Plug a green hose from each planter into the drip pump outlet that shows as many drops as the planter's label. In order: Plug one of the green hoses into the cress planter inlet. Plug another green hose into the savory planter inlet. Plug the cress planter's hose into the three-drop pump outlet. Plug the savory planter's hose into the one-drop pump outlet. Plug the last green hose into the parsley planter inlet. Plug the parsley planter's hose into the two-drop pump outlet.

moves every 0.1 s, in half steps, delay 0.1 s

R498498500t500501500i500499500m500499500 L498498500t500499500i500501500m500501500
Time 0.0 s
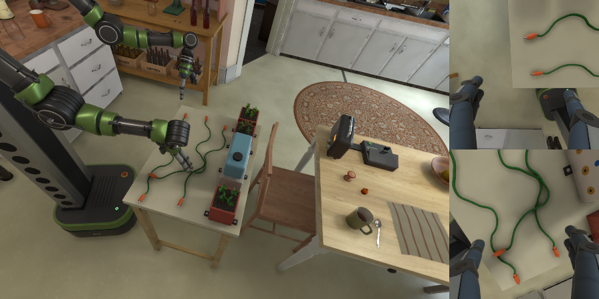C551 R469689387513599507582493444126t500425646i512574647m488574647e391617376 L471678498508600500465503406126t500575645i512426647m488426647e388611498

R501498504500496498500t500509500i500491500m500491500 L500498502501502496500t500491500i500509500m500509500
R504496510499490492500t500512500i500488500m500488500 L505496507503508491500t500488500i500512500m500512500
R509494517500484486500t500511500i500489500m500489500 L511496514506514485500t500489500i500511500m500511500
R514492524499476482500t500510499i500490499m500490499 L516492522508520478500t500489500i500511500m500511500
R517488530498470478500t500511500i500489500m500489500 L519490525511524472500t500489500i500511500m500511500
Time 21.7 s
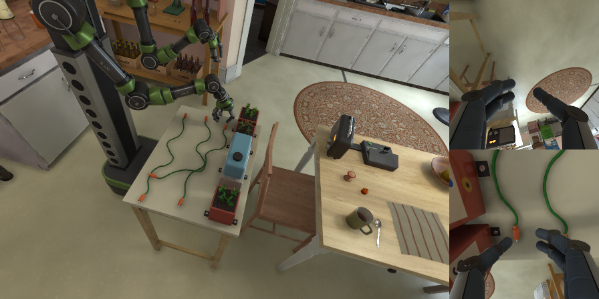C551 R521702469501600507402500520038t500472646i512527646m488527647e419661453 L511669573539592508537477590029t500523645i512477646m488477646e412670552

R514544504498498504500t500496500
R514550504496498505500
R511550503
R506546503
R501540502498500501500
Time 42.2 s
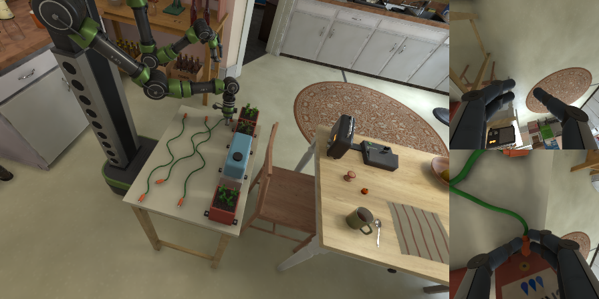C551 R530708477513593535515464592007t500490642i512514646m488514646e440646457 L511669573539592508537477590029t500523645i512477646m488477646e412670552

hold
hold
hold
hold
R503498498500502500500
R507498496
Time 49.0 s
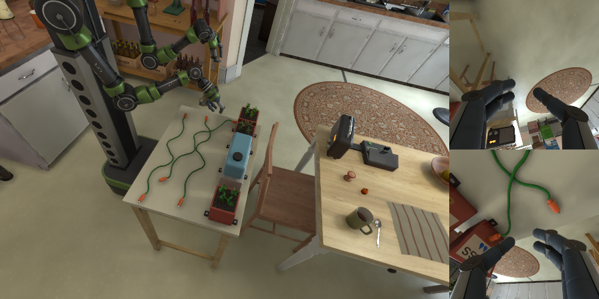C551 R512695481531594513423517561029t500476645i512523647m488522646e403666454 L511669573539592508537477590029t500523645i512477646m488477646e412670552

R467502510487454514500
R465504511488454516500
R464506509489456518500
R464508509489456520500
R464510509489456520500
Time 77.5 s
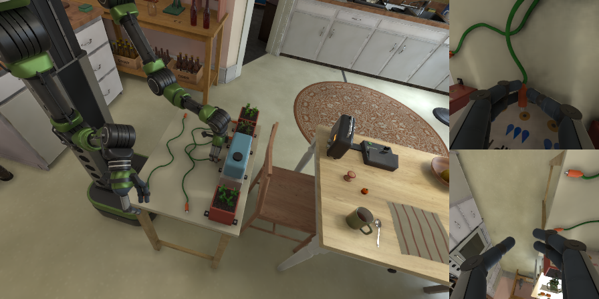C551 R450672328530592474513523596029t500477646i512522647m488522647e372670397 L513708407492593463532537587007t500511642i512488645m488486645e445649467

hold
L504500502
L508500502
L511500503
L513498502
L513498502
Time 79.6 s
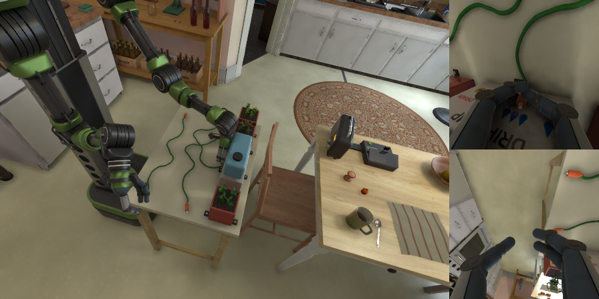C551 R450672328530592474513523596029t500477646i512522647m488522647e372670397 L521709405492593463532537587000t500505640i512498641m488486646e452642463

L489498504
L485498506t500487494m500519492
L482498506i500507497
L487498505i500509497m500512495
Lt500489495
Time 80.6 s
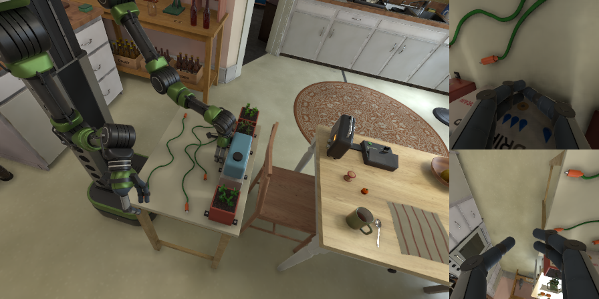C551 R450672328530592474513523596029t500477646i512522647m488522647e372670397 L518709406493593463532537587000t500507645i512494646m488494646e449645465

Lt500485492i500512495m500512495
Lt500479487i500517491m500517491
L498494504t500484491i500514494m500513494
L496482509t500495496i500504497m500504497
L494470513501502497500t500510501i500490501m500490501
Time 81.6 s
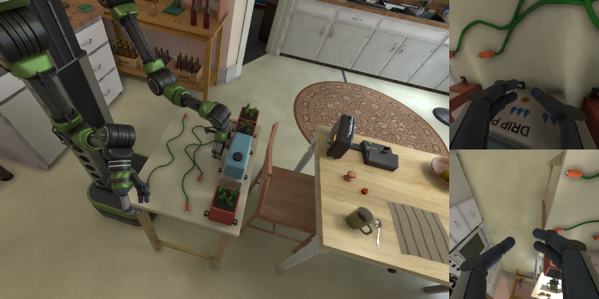C551 R450672328530592474513523596029t500477646i512522647m488522647e372670397 L516702408499594465543532584022t500520645i512482647m488481647e444650468

L474474515508534463500
L475476517508536463500
L473478518509538464500m500499500
L475480521510538466500
L476480523511540468500
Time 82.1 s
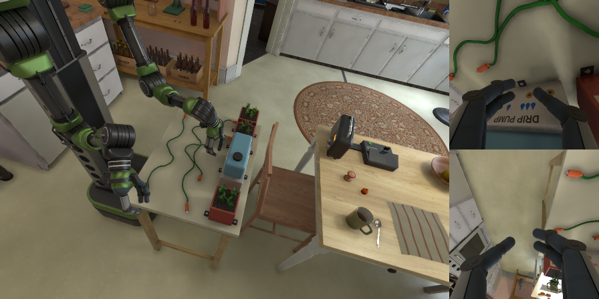C551 R450672328530592474513523596029t500477646i512522647m488522647e372670397 L512697412515594469570512570029t500523645i512478647m488478647e430660475

L477482525513542471500
L479486528514544476500
L483488531514546480500
L488492535512548486500
L492494537512550493500
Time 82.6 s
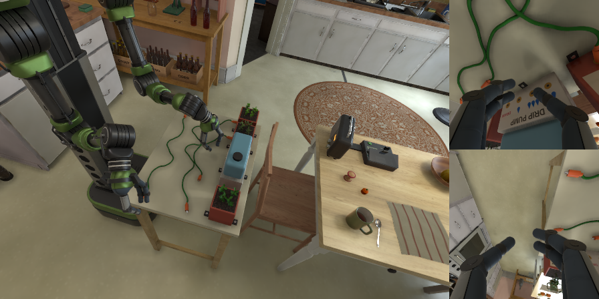C551 R450672328530592474513523596029t500477646i512522647m488522647e372670397 L508694416522594472587495549029t500523645i512478647m488478647e422664482

L494496538512550497500
L500498539513550502500
L503500540511550507500
L505502541511550510500
L505502541509548511500
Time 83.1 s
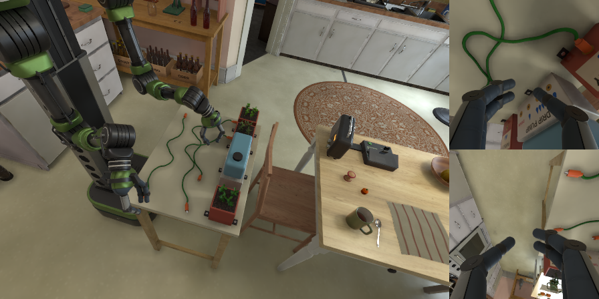C551 R450672328530592474513523596029t500477646i512522647m488522647e372670397 L508694424510596474599493513029t500523645i512478647m488478647e420666488

L505502541506546510500
L504502542506542510500
L498502540504534507500
L496500537503526505500
hold
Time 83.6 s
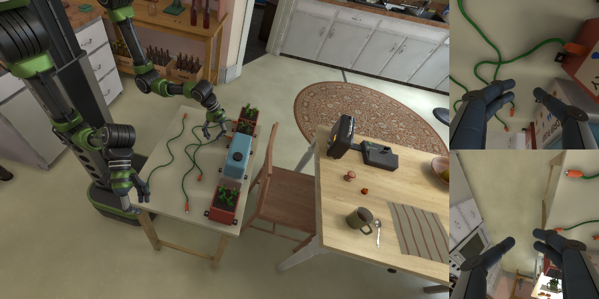C551 R450672328530592474513523596029t500477646i512522647m488522647e372670397 L508695432498597477599499487029t500523645i512478647m488478647e422666490

hold
hold
hold
hold
B500498500
B500491500
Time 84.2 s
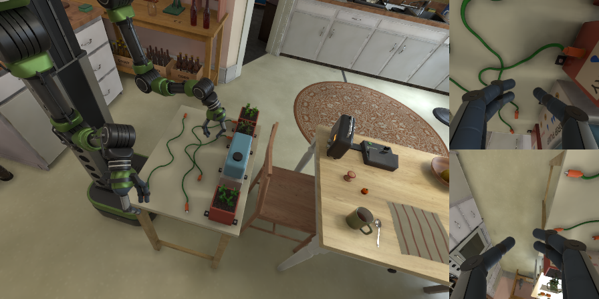C551 R450672328530592474513523596029t500477646i512522647m488522647e372670397 L508695434496597478598500482029t500523645i512478647m488478647e422666491

B500478501
L496498498 B501464501
L495498491 B501453501
B501445501
B501442501
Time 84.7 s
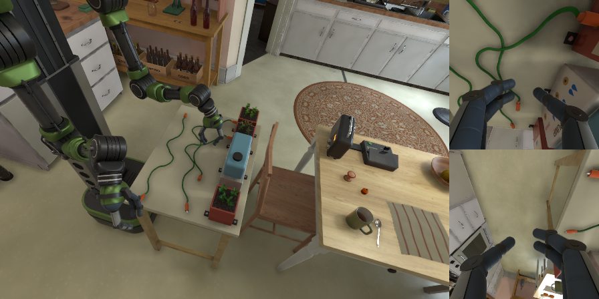C551 R446672312530592474513523596029t500477646i512522647m488522647e369670384 L504695418496597477599500483029t500523645i512478647m488478647e419666478

B501442501
B500447501
B500454501
B501465501
B501477501
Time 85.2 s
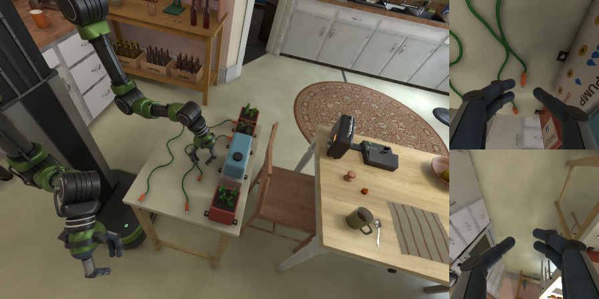C551 R440672284530592474513523597029t500477646i512522647m488522647e362670355 L497695390496597478599500483029t500523645i512478647m488478647e411666450

B500490500
hold
hold
hold
hold
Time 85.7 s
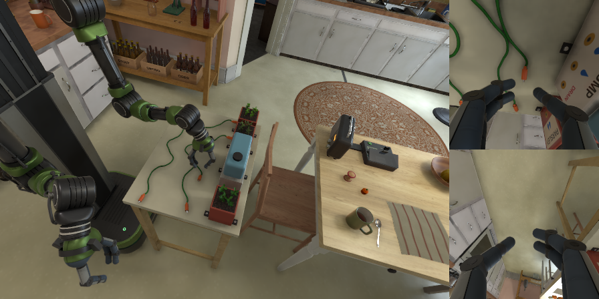C551 R439671282530592474512523596029t500477646i512522647m488522647e361670350 L496695388496597477599500483029t500523645i512478647m488478647e410666444

hold
hold
hold
hold
hold
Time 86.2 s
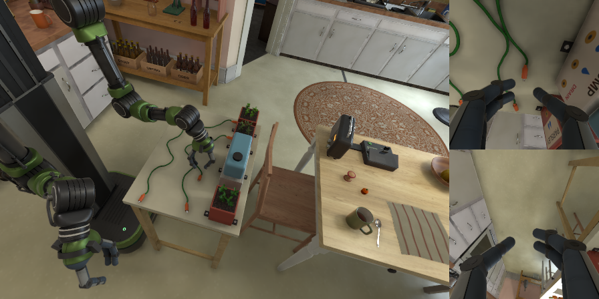C551 R439672281530592474513523597029t500477646i512522647m488522647e361670349 L496695387496597478599500483029t500523645i512478647m488478647e410666444

L498518501
L500538500499500503500
L499562498
L500574500498498504500
L500578500498498504500
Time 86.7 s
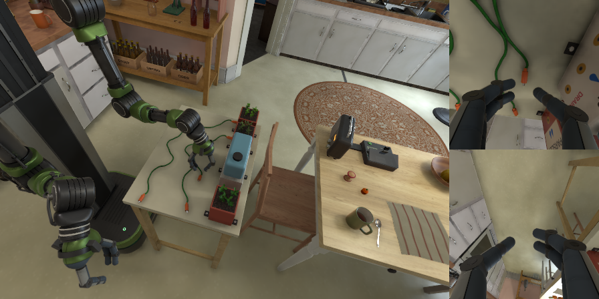C551 R439672281530592474513523596029t500477646i512522647m488522647e361670349 L496701387495597477599501483029t500523645i512478647m488478647e409666444

L500574500
L500562500
L498548501
L498528501
hold
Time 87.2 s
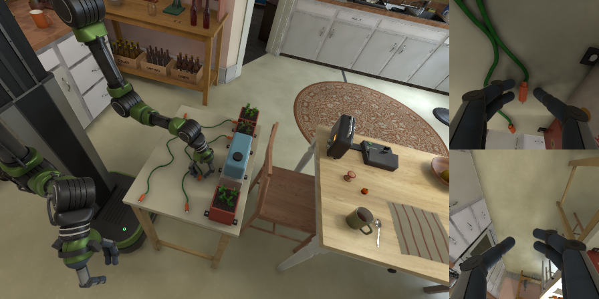C551 R439672281530592474513523596029t500477646i512522647m488522647e361670350 L497714387494597477599503484029t500523645i512478647m488478647e408667445

L498504501
hold
hold
L498500501498502501500
L499500503496502500500t500496500i500504500m500504500
Lt500495499i500504499m500504499
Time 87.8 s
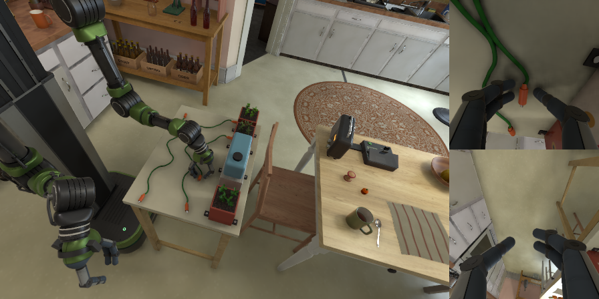C551 R439672281530592474513523596029t500477646i512522647m488522647e361670350 L496715386493597476599503484029t500523645i512478646m488478647e408667445

Lt500487496i500510497m500510497
Lt500481492i500516495m500515495
Lt500486494i500512496m500512496
L498502501t500509504i500495503m500495503
L498506501t500514506i500490504m500492503
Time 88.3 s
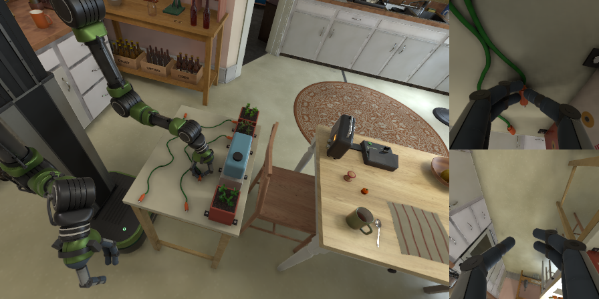C551 R439672281530592474513523596029t500477646i512522647m488522647e361670349 L497715387493597475599502483001t500508640i512490643m488488644e408667446

L498508501t500508504i500495503m500496502
Lt500497499i500501500m500503499
L497506499498500501500t500492498i500502500m500506499
Lt500493498i500503500m500505499
Lt500495499i500503500m500504499
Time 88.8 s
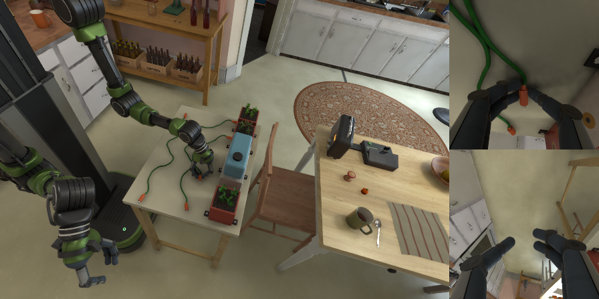C551 R439672281530592474513523596029t500477646i512522647m488522647e361670350 L497715387493596475599503483010t500513644i512487644m488486646e408667446

Lt500495498i500504499m500505498
Li500504500m500506498
L498504501
Li500504500
Lt500499500i500502501m500504499
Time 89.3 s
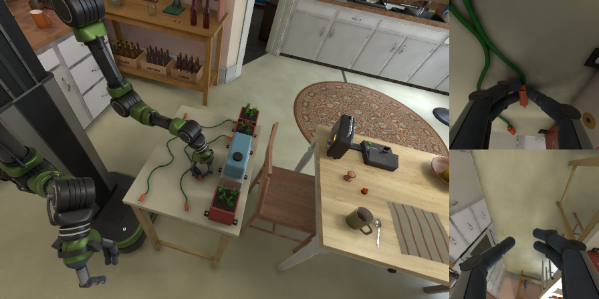C551 R439672281530592474513523596029t500477646i512522647m488522647e361670349 L496715387493596474599503483007t500512643i512488644m488487646e408667446

Li500501501m500502500
Lt500499500
hold
L498502501m500503499
L498490501500498500500
L499476503500494500500
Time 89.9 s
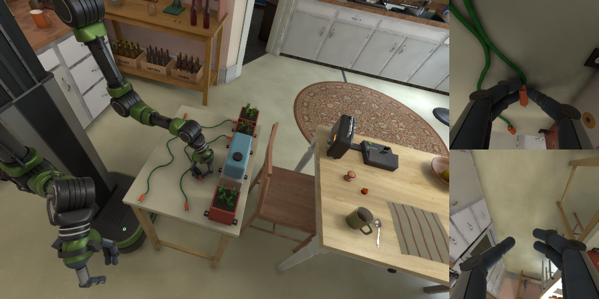C551 R439672281530592474513523596029t500477646i512522647m488522647e361670349 L496715387493596474599503483008t500513644i512488645m488486646e408667446

L499462505500486500500i500501500
L498452508499476498500t500498499
L495450512499466498500t500497499i500502499m500502499
L497450515499458498500t500501502i500501501m500501501
L498452520499454498500t500500502i500502501m500502501
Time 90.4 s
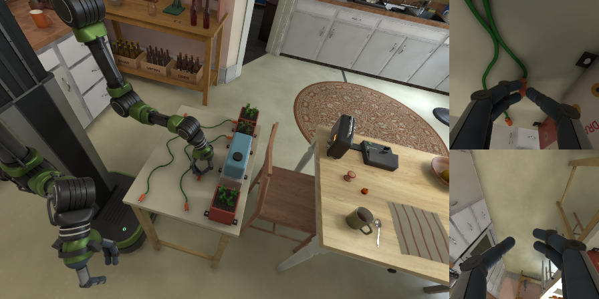C551 R439672281530592474513523596029t500477646i512522647m488522647e361670349 L496709388496596474600502494004t500510643i512489645m488489645e407667446

L500456523499452498500t500500502
L499462526498450501500t500497501i500504501m500504501
L501466530499450503500t500496500i500504500m500504500
L501476525498462504500t500495500i500505500m500505500
Lt500491496i500507497m500507497
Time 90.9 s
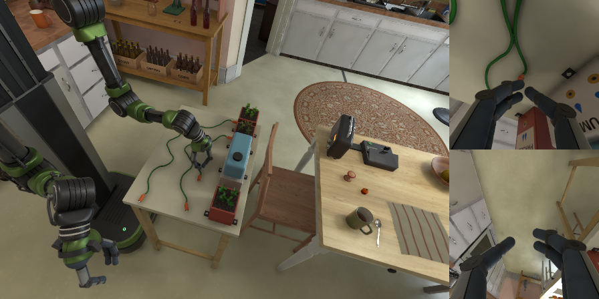C551 R439672281530592474513523596029t500477646i512522647m488522647e361670349 L497701392505596473596503526000t500509645i512493647m488492647e405667446

L501494509t500483491i500513494m500513494
L500498504500496500500t500477486i500518490m500519490
Lt500484492i500513494m500513494
Lt500492496i500507497m500507497
Lt500499499i500502499m500502499
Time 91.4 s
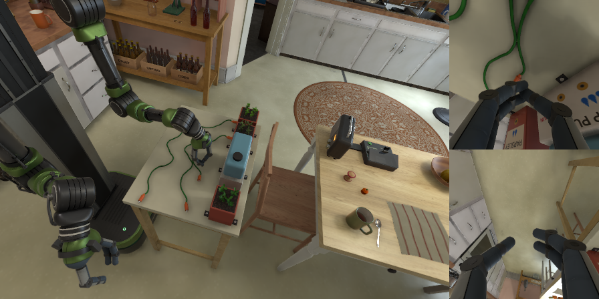C551 R439672281530592474513523596029t500477646i512522647m488522647e361670349 L497699394507596473593504536000t500501643i512498645m488498645e405667446

Lt500502500i500499500m500499500
L498500497502506499500t500506501i500494501m500494501
L497500490502512499500t500514502i500486502m500486502
L495500484503520498500t500519502i500484501m500482501
L494500482505524497500t500516501i500485500m500485500
L493502481505530497500i500491500
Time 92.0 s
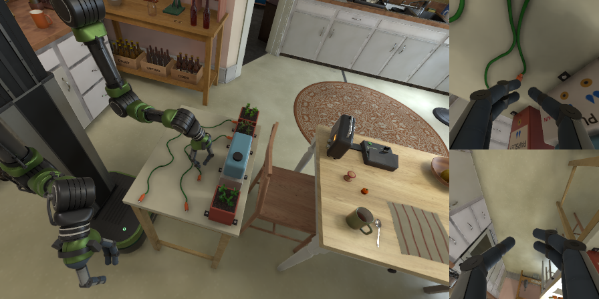C551 R439672281530592474513523596029t500477646i512522647m488522647e361670349 L497699392506596474595503530018t500518645i512484647m488483647e406667446

L493502481508534498500m500496500
L493504481506534499500t500501500m500499500
L495504480506530499500
L495508484503526498500t500499500
L495508487503520498500
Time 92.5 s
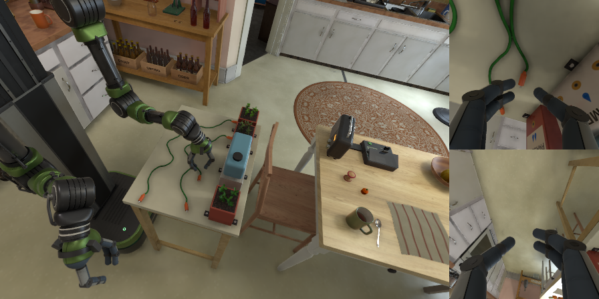C551 R439672281530592474513523596029t500477646i512522647m488522647e361670350 L496700388501597477600501509030t500524645i512477647m488478647e407667445

L496506493502514499500
hold
hold
hold
hold
L500514500500502504500
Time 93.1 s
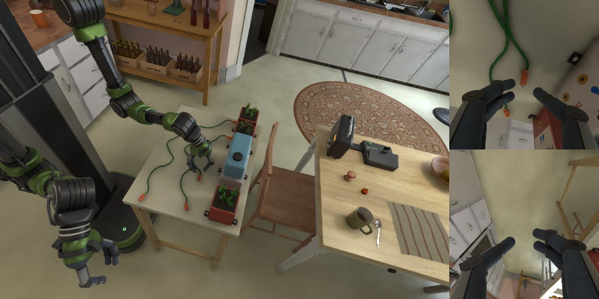C551 R439672281530592474513523596029t500477646i512522647m488522647e361670350 L495701387500598478600500501029t500523645i512477647m488478647e407667444

L502528499501506506500
L503542498503510512500
L502548496502514515500
L502550496502514515500
L501550497500510512500
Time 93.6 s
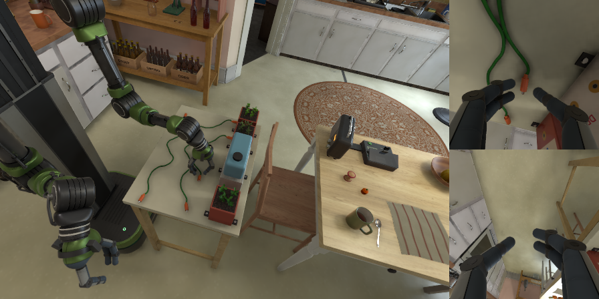C551 R439672281530592474513523596029t500477646i512522647m488522647e361670350 L496708386492598480600507496029t500523645i512477647m488478647e409666443

L500544500500506507500
L501534502
L498520501
hold
hold
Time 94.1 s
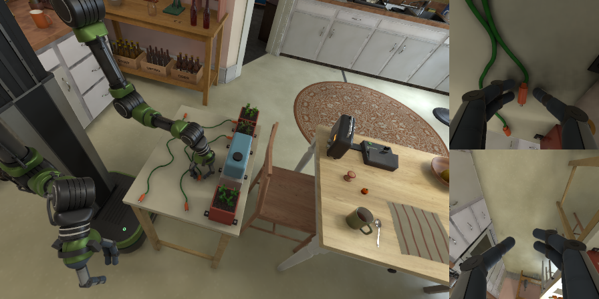C551 R439672281530592474513523596029t500477646i512522647m488522647e361670350 L496715386488597480599511492028t500522645i512477647m488478647e412665443

Lt500502501
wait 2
L497504502498500501500
L497504502497500502500t500498501i500504500m500504500
Lt500496499i500504499m500504499
Lt500488496i500510497m500510497
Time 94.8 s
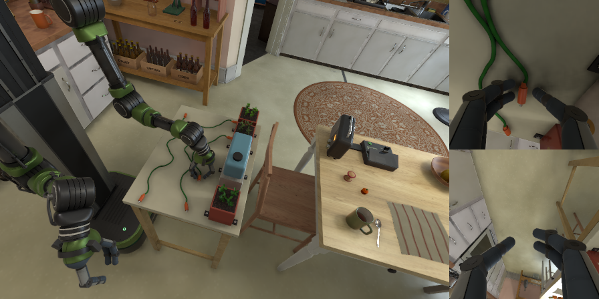C551 R439672281530592474513523596029t500477646i512522647m488522647e361670349 L496715386488597479599510492026t500522645i512479647m488479646e411665443

Lt500481492i500515494m500515495
Lt500486495i500512496m500511497
Lt500508504i500495503m500496503
L498498501t500511505i500492503m500495502
L498504501t500512505i500491503m500495502
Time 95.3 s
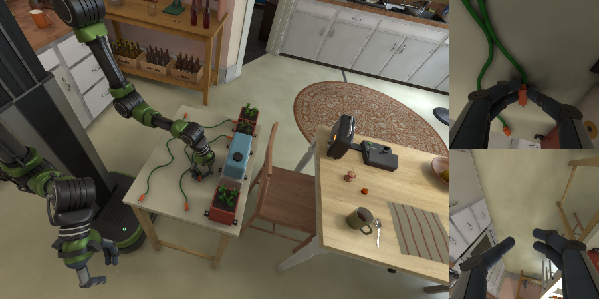C551 R439672281530592474513523596029t500477646i512522647m488522647e361670349 L496716386487597479599511492012t500514643i512486645m488484646e411666443

L498508501t500510503i500496501
Lt500499502i500504500m500505500
Lt500498502
Lt500498501i500505500m500507499
Lt500496501i500505500m500506500
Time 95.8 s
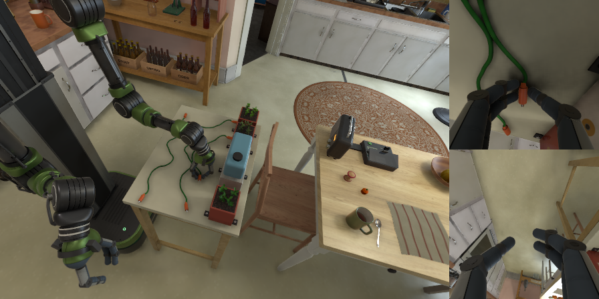C551 R439672281530592474513523596029t500477646i512522647m488522647e361670349 L497715386488597478599510492012t500513645i512484647m488485647e411665443

L494510501t500502501i500505500m500501500
Li500505500
Lt500496499i500503499m500506498
Lt500486494i500509496m500514495
Lt500477489i500516493m500520492
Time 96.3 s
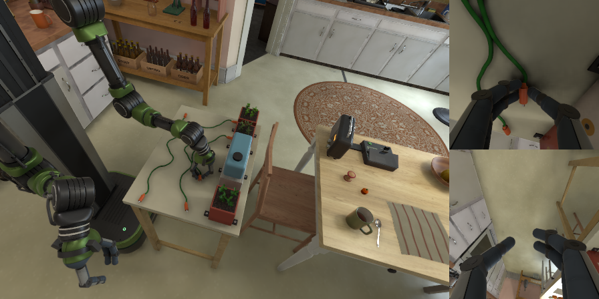C551 R439672281530592474513523596029t500477646i512522647m488522647e361670349 L497715386488597478599510492009t500513645i512487647m488486647e411665443

Lt500476487i500519491m500521490
hold
hold
L498492504500496500500
L496476505500492500500
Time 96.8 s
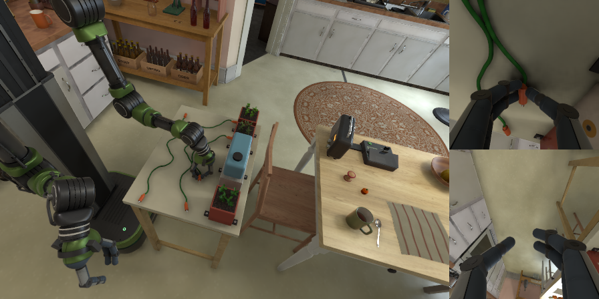C551 R439672281530592474513523596029t500477646i512522647m488522647e361670349 L496715386487597479599511492006t500510644i512488646m488487647e412665443

L497460506499482498500
L496448509498472497500t500483492i500514495m500517493
L496446514499462494500t500485493i500512495m500516493
L497448518498454492500
L498452524498450492500
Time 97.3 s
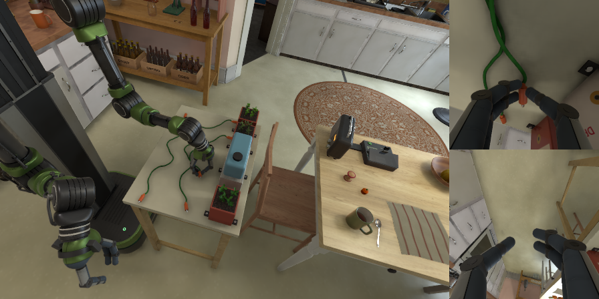C551 R439672281530592474513523596029t500477646i512522647m488522647e361670349 L496708387493597476599509508006t500510644i512488646m488486647e410666443

L500456528497448495500
L502460531498448497500
L504466535497448499500
L506474538498448504500
L511480542495448507500
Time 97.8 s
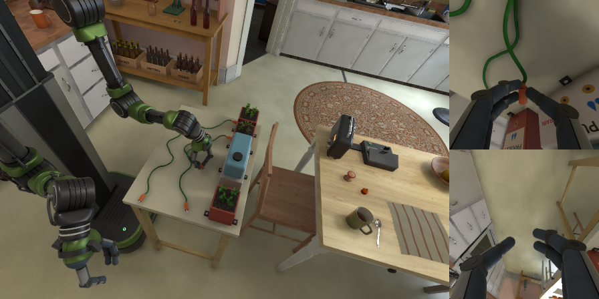C551 R439672281530592474513523596029t500477646i512522647m488522647e361670349 L497700393505596474591507542006t500510644i512488646m488486647e407667444

L515488542495448512500
L518496543494450517500
L521504541494452522500
L523510540493454525500
L525514536493456527500
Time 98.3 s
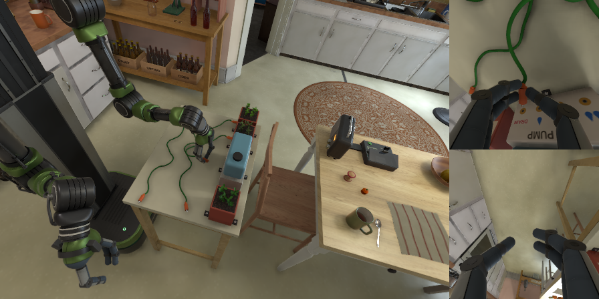C551 R439672281530592474513523596029t500477646i512522647m488522647e361670349 L500699401504596472570517569006t500510644i512488646m488486647e411666444

L528518532492458530500
L532522528492458530500
L536526526492460530500
L537528520494464526500
L539528515494470522500
